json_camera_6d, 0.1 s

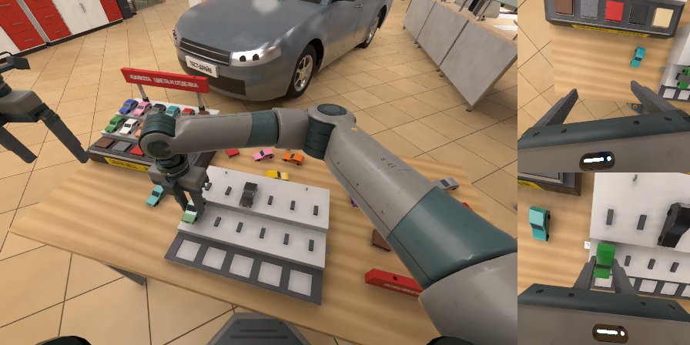R -190 104 585, 0 67 74, 97 19 -17, 37. L -517 -40 513, 0 66 75, 100 0 0, 128. Base. Head 0 48. Camera 596, 0 -67 -75
{"right": {"position": [-0.190, 0.104, 0.585], "rotation": [0.259, -0.716, 0.648, 0.966, 0.191, -0.175], "gripper": 0.037}, "left": {"position": [-0.517, -0.040, 0.513], "rotation": [0.001, -0.747, 0.665, 1.000, 0.001, 0.000], "gripper": 0.128}, "base": [0.000, 0.000, 0.000], "head": [0.001, 0.837]}

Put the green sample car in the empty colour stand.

{"right": {"position": [-0.191, 0.117, 0.599], "rotation": [0.257, -0.717, 0.649, 0.967, 0.192, -0.170], "gripper": 0.000}, "left": {"position": [-0.517, -0.040, 0.513], "rotation": [0.001, -0.747, 0.665, 1.000, 0.001, 0.000], "gripper": 0.128}, "base": [0.000, 0.000, 0.000], "head": [-0.002, 0.837]}
